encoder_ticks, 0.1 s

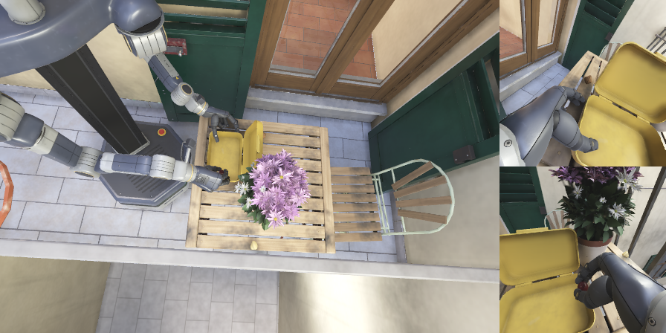R joints -40 23 1 87 9 -56 36, 464 188 796, -5 61 -79, 97 22 10, 11, tips 15 31 124, 23 53 124, 6 61 126, -10 43 56, -22 42 51. L joints -13 -48 15 119 -47 -28 146, 337 320 728, 81 -23 -53, -19 -97 14, 80, tips 15 1 124, 24 -94 125, 6 -94 125, -10 -40 66, -22 -39 60. Torso joints 483. Camera 661 -7 1710, -15 30 -94, 66 74 13
1592,2305,2060,3043,2152,1415,2457,11,15,31,124,23,53,124,6,61,126,-10,43,56,-22,42,51,1895,1496,2216,3398,1512,1734,3715,80,15,1,124,24,-94,125,6,-94,125,-10,-40,66,-22,-39,60,483

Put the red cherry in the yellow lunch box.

1577,2329,2033,3010,2193,1400,2408,0,15,37,123,23,52,124,6,56,123,-11,42,57,-22,42,51,1895,1496,2216,3398,1512,1735,3715,80,15,0,124,24,-94,125,6,-94,125,-10,-40,66,-21,-39,59,483
